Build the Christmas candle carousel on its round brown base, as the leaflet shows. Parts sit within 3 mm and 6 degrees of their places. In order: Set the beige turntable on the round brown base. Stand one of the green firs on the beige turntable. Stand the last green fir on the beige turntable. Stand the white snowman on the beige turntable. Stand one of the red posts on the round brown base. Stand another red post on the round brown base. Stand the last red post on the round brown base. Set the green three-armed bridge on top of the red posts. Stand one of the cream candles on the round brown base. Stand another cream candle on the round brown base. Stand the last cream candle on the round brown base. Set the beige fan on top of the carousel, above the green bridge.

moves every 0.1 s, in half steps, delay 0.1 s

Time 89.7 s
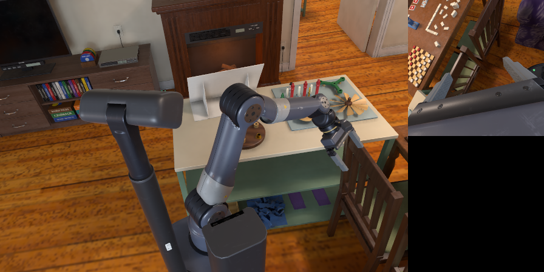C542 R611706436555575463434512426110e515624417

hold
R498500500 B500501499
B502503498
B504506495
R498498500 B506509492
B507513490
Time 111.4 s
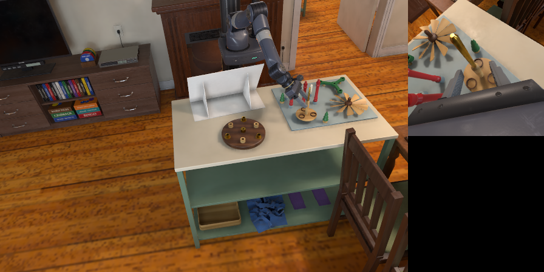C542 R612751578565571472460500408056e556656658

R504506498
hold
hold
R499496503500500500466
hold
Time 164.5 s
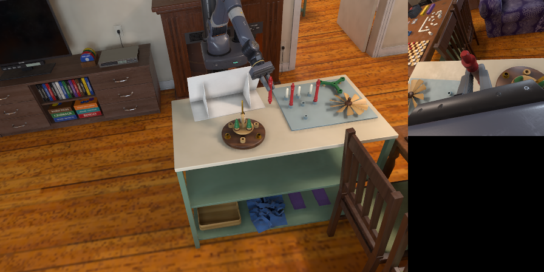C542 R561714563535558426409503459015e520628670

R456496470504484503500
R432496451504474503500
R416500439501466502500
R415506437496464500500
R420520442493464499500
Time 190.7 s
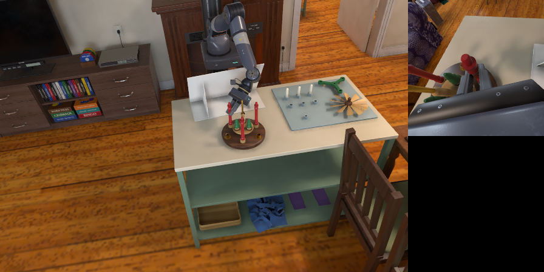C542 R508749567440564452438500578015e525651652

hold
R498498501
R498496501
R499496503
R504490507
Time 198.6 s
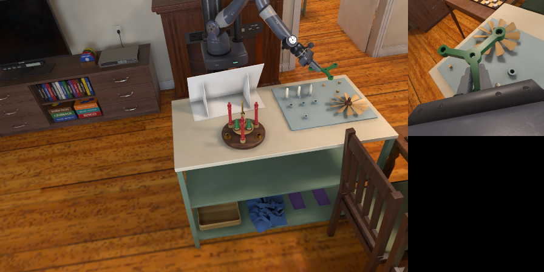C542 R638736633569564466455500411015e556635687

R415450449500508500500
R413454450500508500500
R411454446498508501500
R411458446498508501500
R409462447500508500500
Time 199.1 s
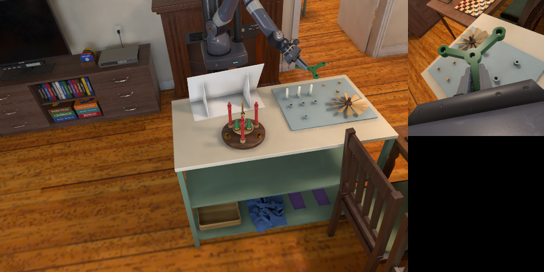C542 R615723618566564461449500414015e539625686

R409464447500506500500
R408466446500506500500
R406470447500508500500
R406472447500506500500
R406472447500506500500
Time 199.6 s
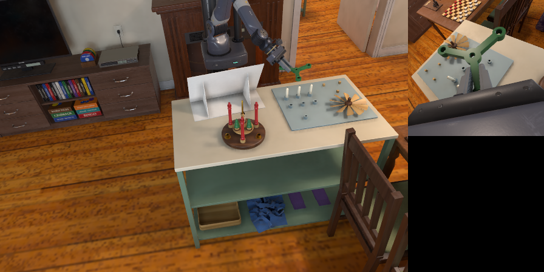C542 R590714603563564457443500417015e525620684

R405476445500506500500
R405480445498504501500
R407484444
R405486445500502500500
R404490446
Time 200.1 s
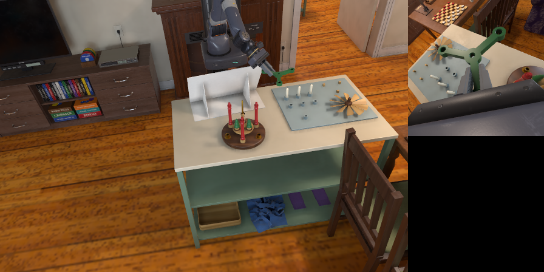C542 R565709588562564455441500419015e514619680

R403492444
R404496443
R405502445
R406508447
R410516449
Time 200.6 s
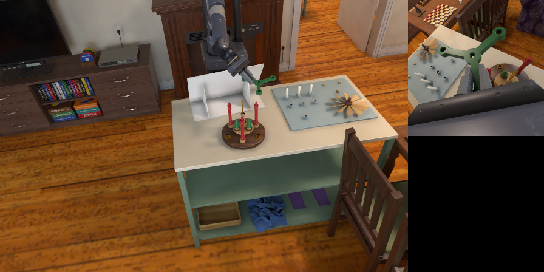C542 R539709572562564455441501420015e503624671

R417524452
R428532460
R453530473
R477526488
R492514498
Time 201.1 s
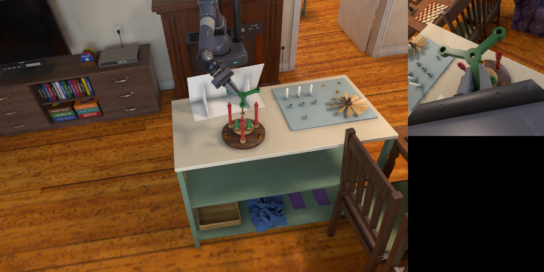C542 R521716561562564455441501420015e493635661

hold
hold
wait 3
R502498503
hold
hold
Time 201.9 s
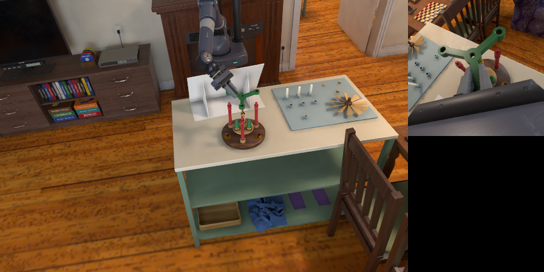C542 R520717561562564455440501420015e493636660

hold
R499504503
R498510501
R498514501
R498512501
R499510503
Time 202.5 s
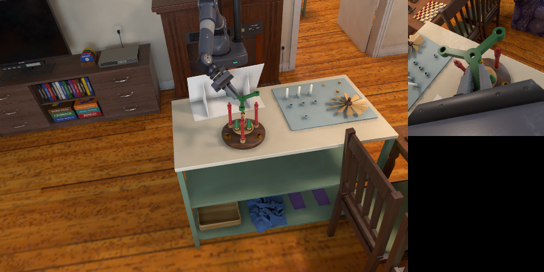C542 R520720561562564455440501420015e493637659

R499512503
R499522503
R499530503
R499534503
R499532503
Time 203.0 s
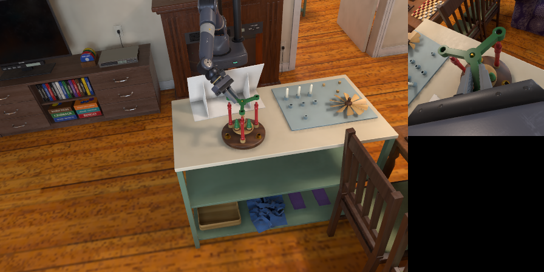C542 R520726561562564455440500420015e492639657

R499524503
R499516503
R499512503498500501500
R499514503
R499516503
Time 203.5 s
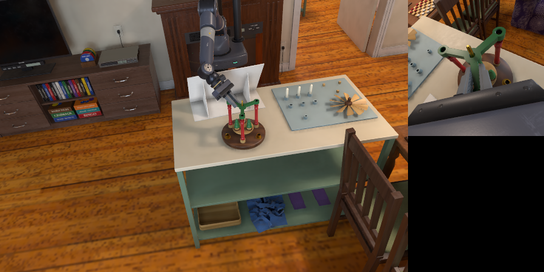C542 R520732561561564454440500420015e492642655

R499518503
hold
R499502503
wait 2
R501502502500500500511
hold
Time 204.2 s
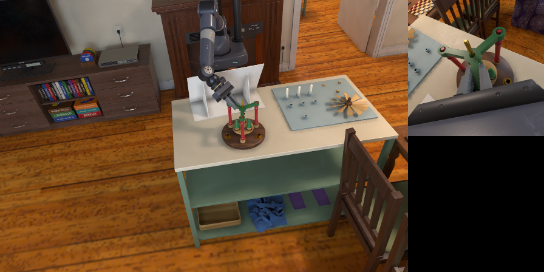C542 R520735561562564454440500420015e492644654

hold
hold
R496494505
R489486509
R481474515
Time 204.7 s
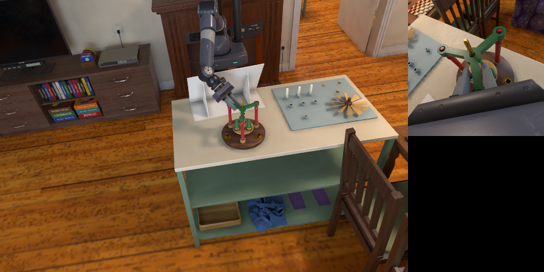C542 R520735562562564454440500420026e492643654

R472460524
R485448536
R518434545
R548430553
R564438558
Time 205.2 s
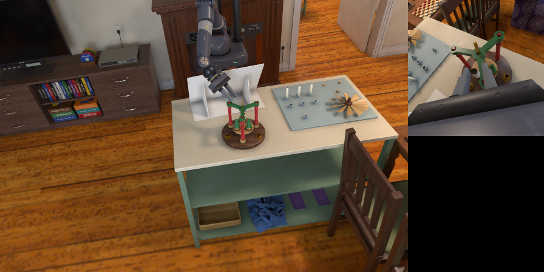C542 R518723569562564454440500420026e491634662

R571446559
R578452562
R581460565
R584466565501498502500
R584474565504492503500
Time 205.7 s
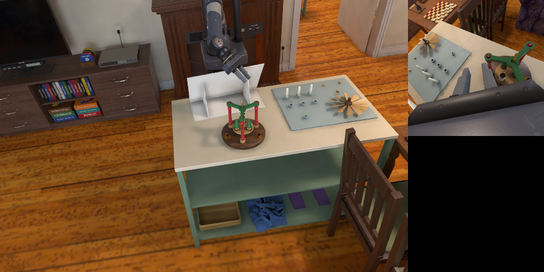C542 R537710585561564454440500420026e501619678

R585482567505488504500
R588490568507484508528
R589496570506480510500
R587506566506478510500
R588514568507476512500
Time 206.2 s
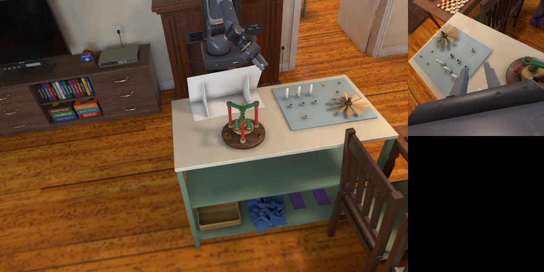C542 R561706603562570464450499413040e510614690

R585524563507478512500
R583532559506480510500
R583542555504484507500
R578550550503490505500
R574564543502494503500
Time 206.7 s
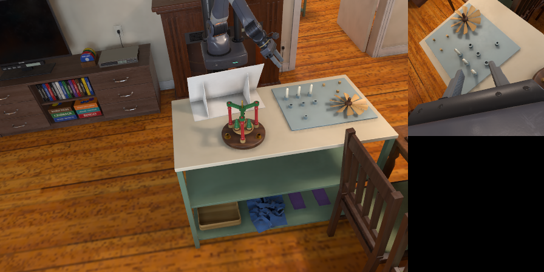C542 R585713619559578479467500405054e520615691

R567572534
R560582526
R554588518
R546586509
R535578501
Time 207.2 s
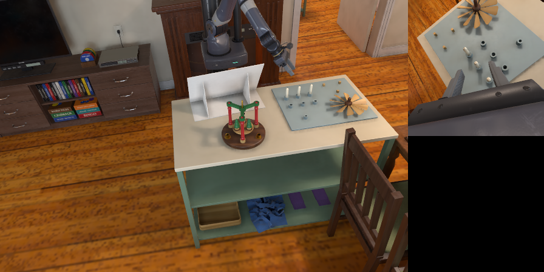C542 R603735628558579482470500405054e535624683

R522562499
R513540499
R506522499
hold
hold
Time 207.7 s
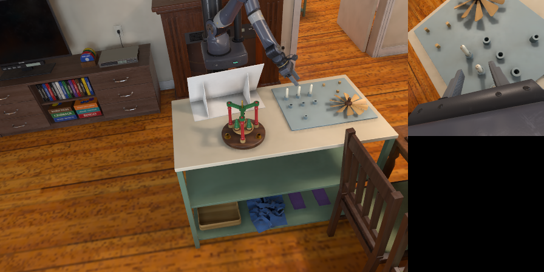C542 R610750628559579482470500405054e544634676

hold
hold
hold
R496498500
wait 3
R504516500
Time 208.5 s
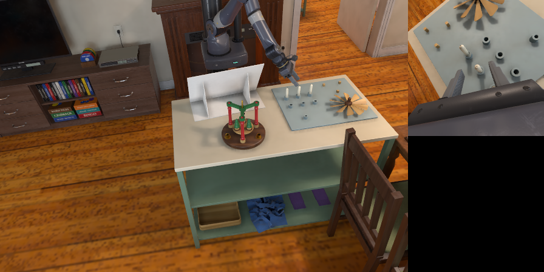C542 R610750628559579482470500405054e544634676

R510534497
R511540496
R511536499
R509530500
R506524499500500500478
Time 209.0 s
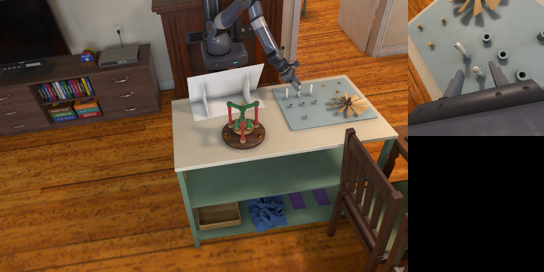C542 R613759627559579482470500405054e548640673

R504518500
R504512500
R500504500
R498500501
hold
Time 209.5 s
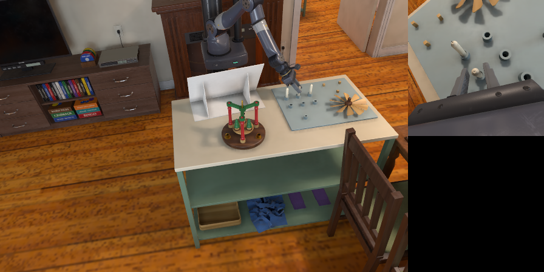C542 R614763626559579482470500405032e550644671

R498498501500500500478
hold
hold
hold
R498498501499500498495
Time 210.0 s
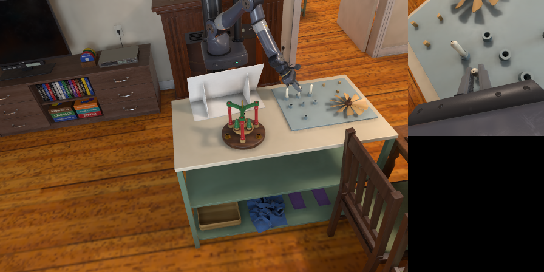C542 R614763626558579482470500405013e550644671

hold
R497498502500500500500
hold
hold
R498488501
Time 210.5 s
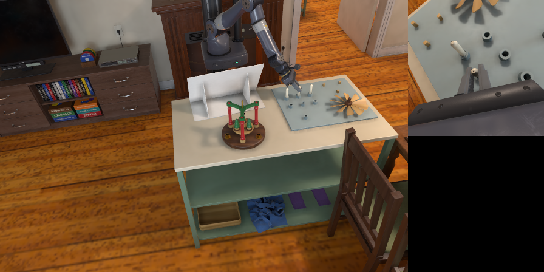C542 R614763626559579481470500405013e550644671

R498476501
R499458503
R497440502
R486420492
R471412482
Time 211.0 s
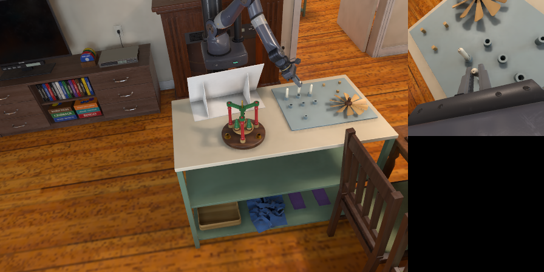C542 R614752626559579481470500405013e548639674

R457412471
R445414462
R437422457
R436424455
R433426453
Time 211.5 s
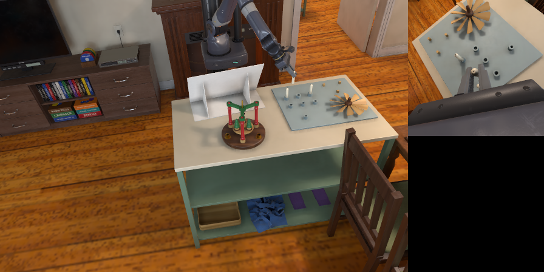C542 R600730616559579482470500405013e534626679

R430432452
R426434449
R426436449
R424440446
R424446446500502500500
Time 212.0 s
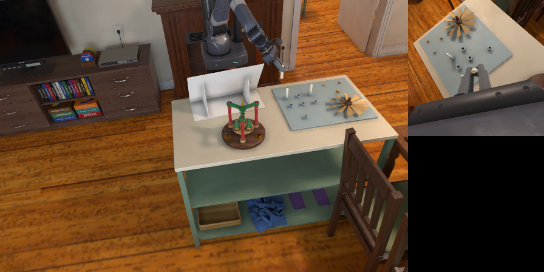C542 R581711602559579482470500405013e521621680

R422450445500504500500
R421454443498504501500
R417460441498504501500
R414466440500506500500
R413474438500506500500
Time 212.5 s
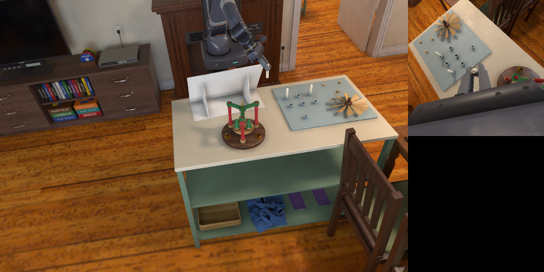C542 R559699586558579479467500406013e512621677

R413482438500506500500
R412494437500506500500
R413504438499508498500
R413518438497508499500
R416528444498506501500
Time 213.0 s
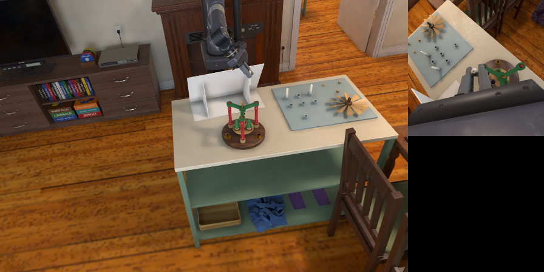C542 R533698567557579476460500408013e501631663

R423544447500506500500
R428558448500508500500
R435570453
R444578460498506501500
R452590467498506501500
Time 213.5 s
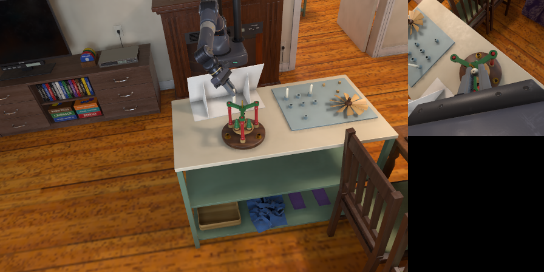C542 R516713554555579473456500410013e493645653

R462592473500506500500
R468600479
R478600485498504501500
R485592490
R491576496
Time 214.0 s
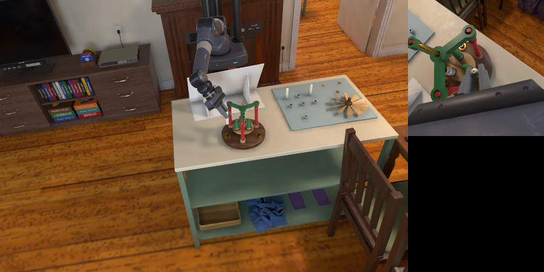C542 R507740548554579471452500412013e488663644

R495554498
R497536499
R498514501
hold
hold
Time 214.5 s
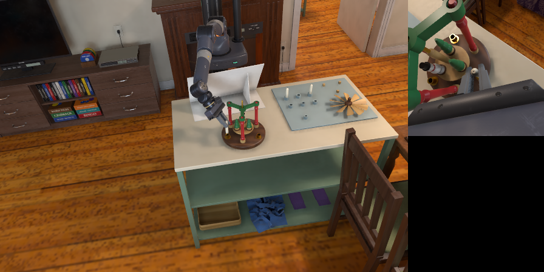C542 R506751547554579470452500412013e487671641

hold
hold
R502498503
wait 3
R500506500502500499500
R498512501
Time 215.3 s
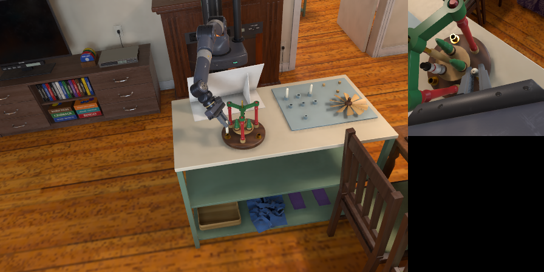C542 R506751547554579470452500412013e487671641

R498514501502500499500
R499510503
R501512502
R501514502
R499516503
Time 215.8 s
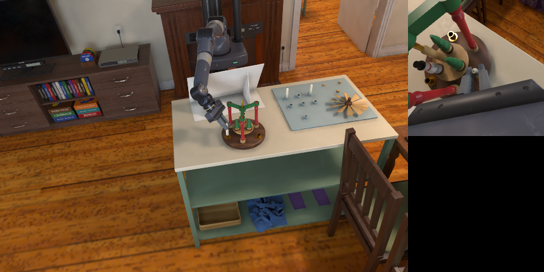C542 R506755547554579471452501412013e487674640

R499518503
R499522503
R499522503
R499514503
hold
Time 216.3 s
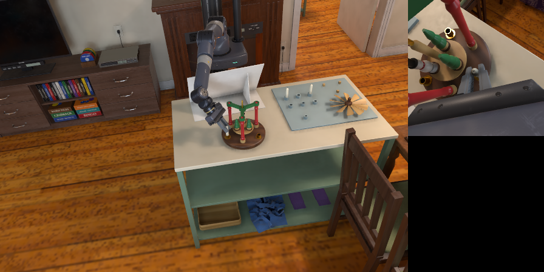C542 R506759547555579471452501412013e487677640

hold
R501504502
R501500502500500500511
R499498503
hold
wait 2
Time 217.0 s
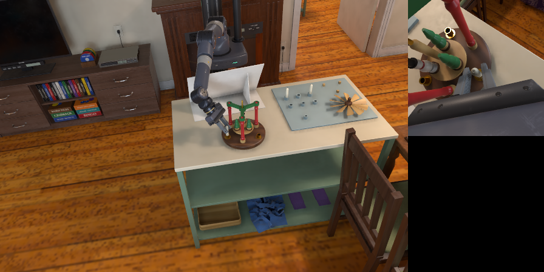C542 R506759547555579471452501412024e487677640

R496490505
R489482509
R480468513
R473456517
R471436523
